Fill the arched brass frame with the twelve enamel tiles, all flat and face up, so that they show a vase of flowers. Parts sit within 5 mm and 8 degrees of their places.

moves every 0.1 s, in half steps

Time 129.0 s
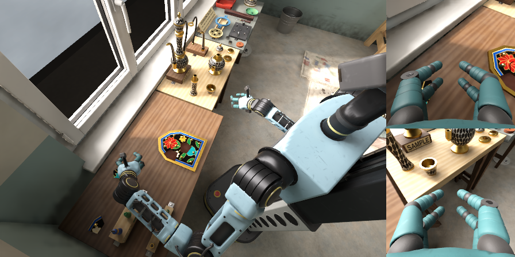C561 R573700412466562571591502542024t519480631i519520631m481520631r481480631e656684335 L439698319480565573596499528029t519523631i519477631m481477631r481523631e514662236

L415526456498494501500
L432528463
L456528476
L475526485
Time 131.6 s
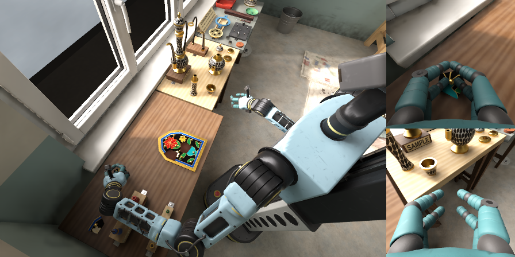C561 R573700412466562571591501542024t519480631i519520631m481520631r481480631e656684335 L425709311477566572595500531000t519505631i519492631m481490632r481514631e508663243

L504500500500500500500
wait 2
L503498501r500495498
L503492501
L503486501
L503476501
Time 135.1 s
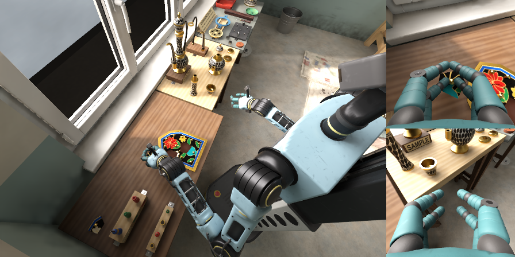C561 R573700412466562571591501542024t519480631i519520631m481520631r481480631e656684335 L464696327444566550567500574000t519504631i519491630m481491632r481515631e538675239

L626498554501448502500e624548590
L626502554500448500500e623534593
L626506552500450500500e620518592
L621510552500452500500e613504586
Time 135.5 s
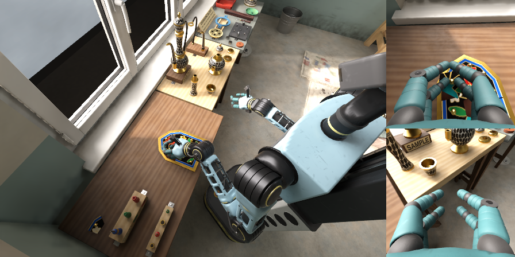C561 R573700412466562571591501542024t519480631i519520631m481520631r481480631e656684335 L482697335434566535546499589000t519504631i519491630m481491632r481515631e558681254

L613514549500456500500e586498570
L593524538501464502500e545498545
L568534528501474502500e523500525
L540538515e509500509
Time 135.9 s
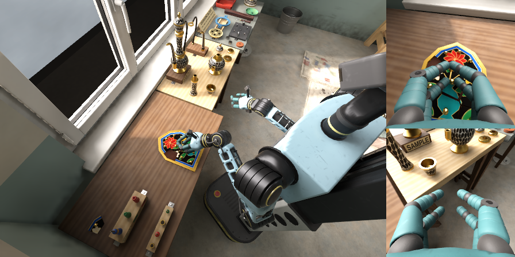C561 R573700412466562571591502542024t519480631i519520631m481520631r481480631e656684335 L498701341427566520526499597000t519504631i519491630m481491632r481515631e569681263

L519536507500492500500e504498503
L507524501
hold
hold
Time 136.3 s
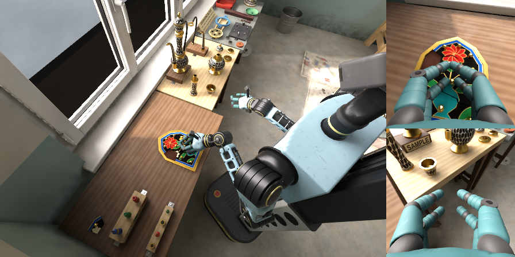C561 R573700412466562571591502542024t519480631i519520631m481520631r481480631e656684335 L500705342426565517522499598000t519504631i519491630m481491632r481515631e570681263

L501500497
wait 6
L499500498
hold
hold
L500498500
hold
hold
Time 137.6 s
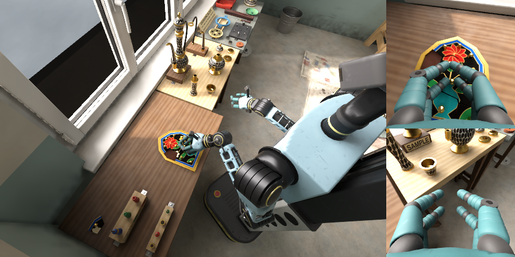C561 R573700412466562571591502542024t519480631i519520631m481520631r481480631e656684335 L500706342427566517522500598000t519504631i519491630m481491632r481515631e569681263

L502500499
L504502498
L504504498499498498500
L504508498
L502508499
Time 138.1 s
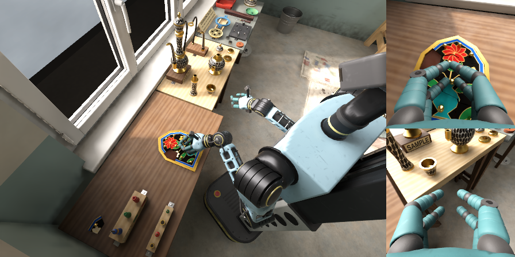C561 R573700412466562571591502542024t519480631i519520631m481520631r481480631e656684335 L500706342427566516522500598000t519504631i519491630m481491632r481515631e570681263

L502508499500500500500
hold
L501504497
hold
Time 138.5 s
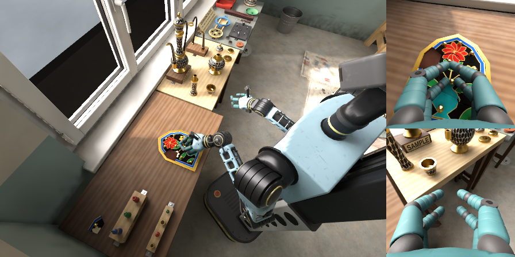C561 R573700412466562571591502542024t519480631i519520631m481520631r481480631e656684335 L500708342427566516522500598000t519504631i519491630m481491632r481515631e570681263

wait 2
Li500503499
Lt500504500i500499500m500502498r500497499
Lt500513500i500491500m500493499r500503499
Lt500518501i500486501m500487500r500507500
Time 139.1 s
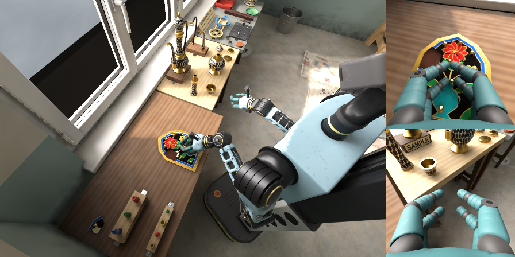C561 R573700412466562571591502542024t519480631i519520631m481520631r481480631e656684335 L500708342427566516522500598002t519508631i519490630m481489631r481515631e570681263

Lt500515501i500487501m500487500r500508500
Lt500509500m500491500r500506500
L500500500
Lr500501500
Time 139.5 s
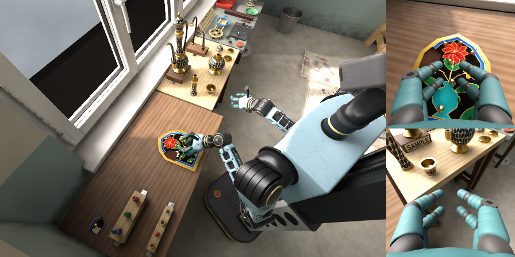C561 R573700412466562571591502542024t519480631i519520631m481520631r481480631e656684335 L500708342427566516522500598030t519523631i519477631m481477631r481523631e570681263

Lt500499500i500500499
Lt500499500i500501500
L502496499
L501484497
L498468496
